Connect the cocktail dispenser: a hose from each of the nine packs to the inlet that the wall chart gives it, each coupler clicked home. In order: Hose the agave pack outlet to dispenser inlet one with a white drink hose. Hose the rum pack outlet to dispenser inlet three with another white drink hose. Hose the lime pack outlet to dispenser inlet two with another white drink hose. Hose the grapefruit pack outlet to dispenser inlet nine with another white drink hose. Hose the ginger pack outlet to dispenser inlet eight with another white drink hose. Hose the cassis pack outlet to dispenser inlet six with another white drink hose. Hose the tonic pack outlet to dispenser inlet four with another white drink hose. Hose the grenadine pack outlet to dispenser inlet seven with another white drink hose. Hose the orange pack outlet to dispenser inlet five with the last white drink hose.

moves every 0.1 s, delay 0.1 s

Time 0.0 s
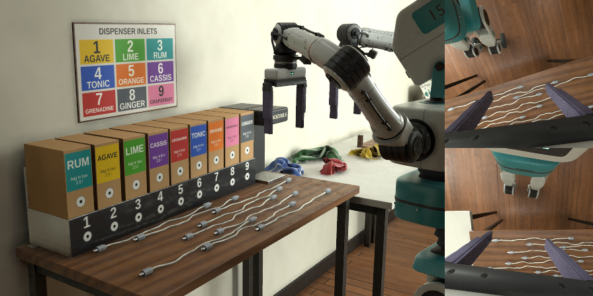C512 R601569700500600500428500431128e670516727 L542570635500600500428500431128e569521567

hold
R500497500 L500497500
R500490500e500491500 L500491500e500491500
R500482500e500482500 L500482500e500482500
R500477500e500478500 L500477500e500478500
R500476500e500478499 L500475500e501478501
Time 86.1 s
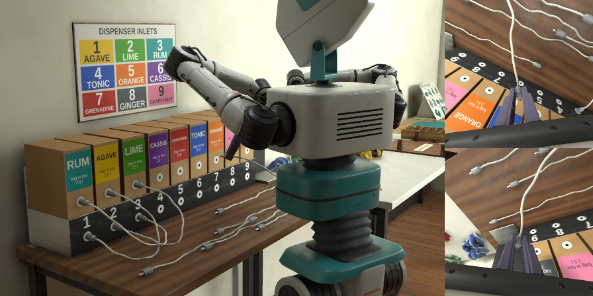C512 R550603759478591536410496457016e638541724 L505603700464585537485534407016e471522633

R497499503500483501500e509502498 L521499536507517498500
R495500503500483501500 L521500537507517497500
R492502503499484501500 L521502541506517497500
R489506503499484500500 L520505546506516497500
R486516504500486500500 L517508548506514497500
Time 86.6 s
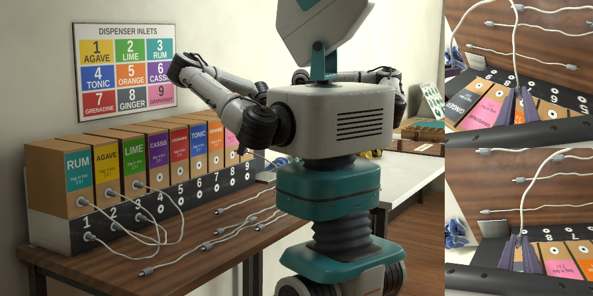C512 R547603761467591526428493431016e642543724 L516603721482581556459545421016e472526637

R483526504500489501500 L514511546505512497500
R484538504500493501500 L508513537503508498500
R487547503500496500500 L502513526502504499500
R489551503e484518505 L498513517
R488549504e483516504 L495512513
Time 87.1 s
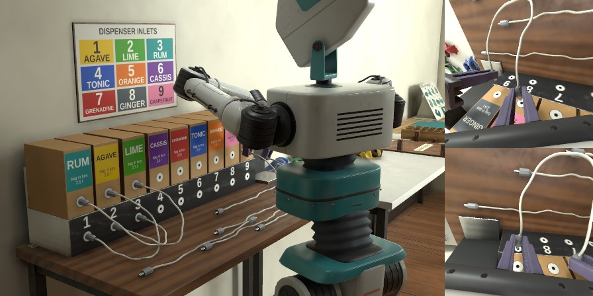C512 R539623763463591520440493421016e635551726 L521610741494578562448551431016e476537645

R487542506 L492510513
R486532507 L490507513
R488518508 L489504511
R491508506 L491501508
R494502503 L495500504
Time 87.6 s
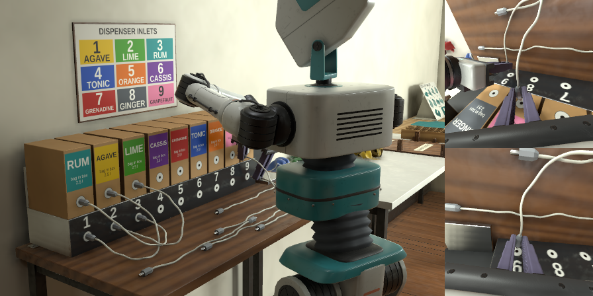C512 R532640767463591520439493421016e626559728 L517614747494578562448551431016e477541647

R498500501
hold
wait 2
R499500501500499500500
R497500503
R496500504500499500500
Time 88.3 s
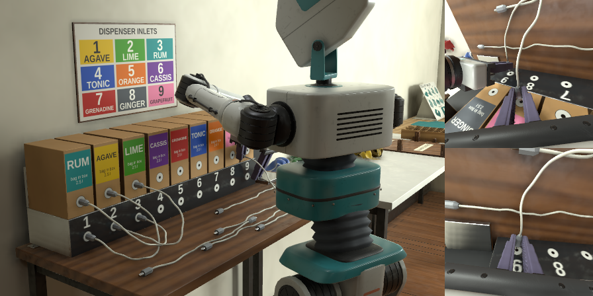C512 R531640767463591520440493420016e624560728 L516614748494578562448551431016e477542647

R496500503
R496499503
R496499503
R496500503
R495499504
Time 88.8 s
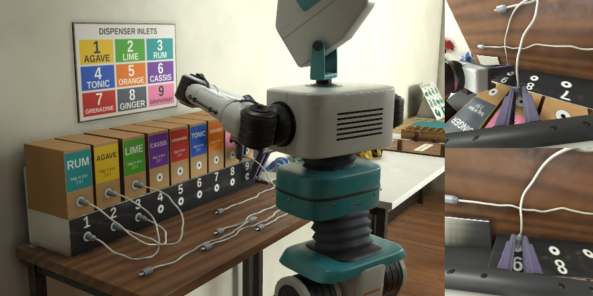C512 R529640769463591520441493420016e621560728 L516614748494578562448551431016e477542647

R494499505
R493499505
R493499505
R492499506
R491499507
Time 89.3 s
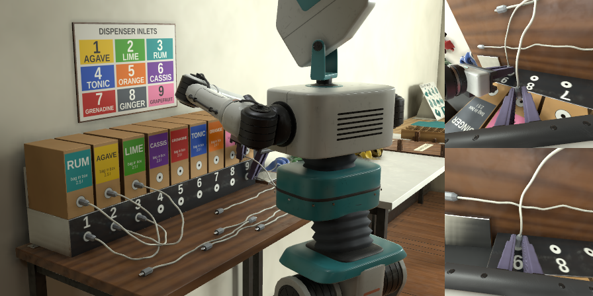C512 R527640770464591519440493420015e618561728 L516614748494578563448551431016e477542647

R490499508
R488499509
R489499508
R487499509
R486499511
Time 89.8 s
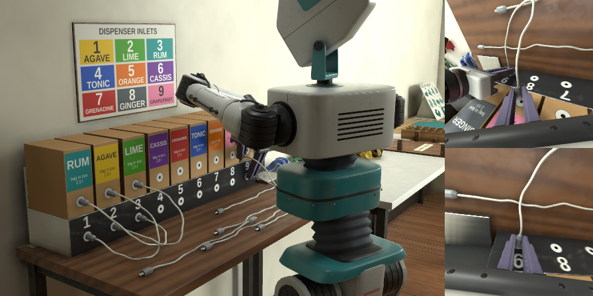C512 R526640771465592518440493420015e616561728 L516614747494578563448551431016e477542647

R499502501500500500500
hold
hold
hold
R498501502 L500500501
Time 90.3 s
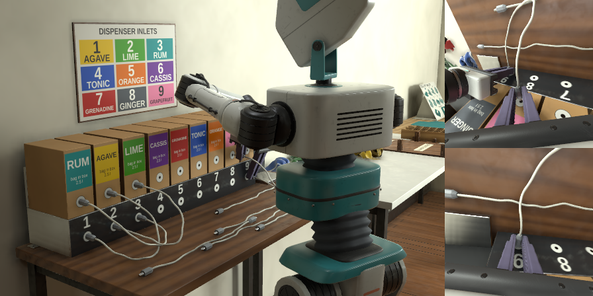C512 R526641771465592518440493420015e616561728 L516614748494578563449551431016e476542647

hold
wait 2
L500501500
R498501501 L498501501
L496502502
L495502503
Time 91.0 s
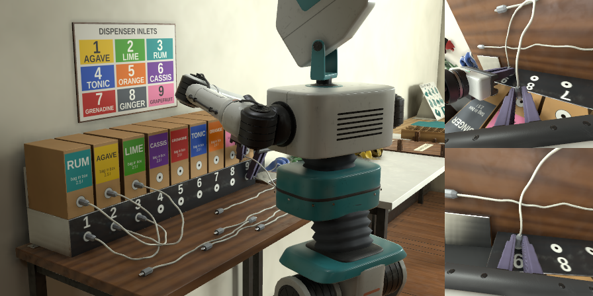C512 R526641771465592518441493420015e616561728 L516614748494578563448551431016e477542647

L495501503
L495501503
L495500503
L495500504
L494500504
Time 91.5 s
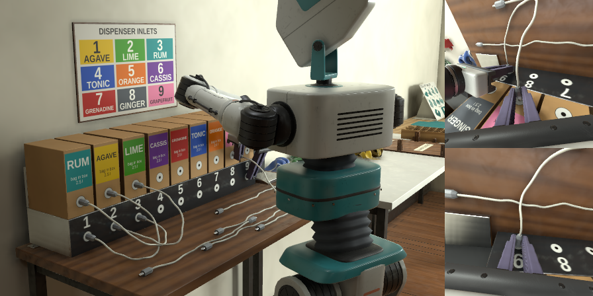C512 R526641771465592518440493420015e616561728 L514614749494578563448551431016e476543647

L494500505
L492500505
L492500506
L491500506
L490500507
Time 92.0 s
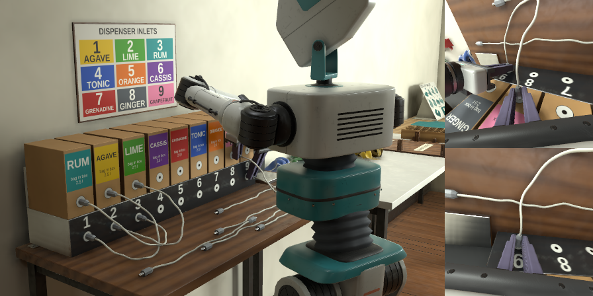C512 R526641771465592518440493420015e616561728 L512614750495578562448551431016e476544647

L488500508
L487500509
L486500510
L487500509
L485500511
